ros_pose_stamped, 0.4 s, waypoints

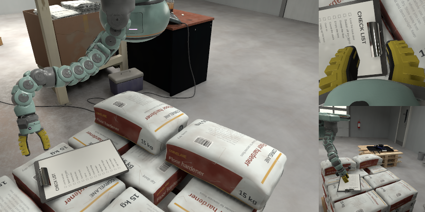R 650 -209 794, 36 29 -88, 61 -79 -1, 43. Camera 1286 340 1412, -84 -14 -52, -17 99 0
pose: {position: {x: 0.6505, y: -0.2089, z: 0.7940}, orientation: {x: -0.918, y: -0.314, z: -0.226, w: 0.081}}
gripper: {position: 0.0430}

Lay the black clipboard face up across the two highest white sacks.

pose: {position: {x: 0.6641, y: -0.2006, z: 0.7291}, orientation: {x: -0.909, y: -0.312, z: -0.259, w: 0.091}}
gripper: {position: 0.0416}
